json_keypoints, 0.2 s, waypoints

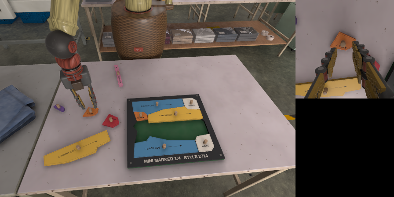R 660 -201 873, 0 0 -100, -36 93 0, 34. Base. Camera 1087 53 1401, -65 1 -76, 0 100 1
{"arm": {"points": [659.5, -201.3, 993.1, 669.3, -226.2, 873.0, 649.8, -175.7, 873.2]}, "base": [0.0, 0.0, 0.000]}

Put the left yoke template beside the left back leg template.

{"arm": {"points": [655.5, -209.2, 983.2, 665.8, -233.7, 863.1, 645.0, -183.7, 863.3]}}
